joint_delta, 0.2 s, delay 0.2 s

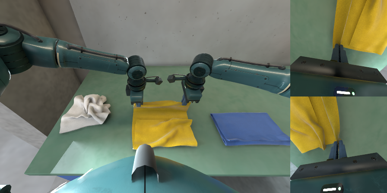R joints 85 46 -90 107 78 -84 -27, 468 -185 889, 13 -1 -99, 99 -1 14, 5. L joints 103 17 -112 97 92 -69 -12, 463 30 884, 13 0 -99, -99 1 -13, 2. Torso joints 355. Base. Head 0 45. Camera 110 0 1285, 71 0 -71, 0 -100 0

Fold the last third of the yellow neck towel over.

R509537487593484502558502 L519513497588469503580498 E500500
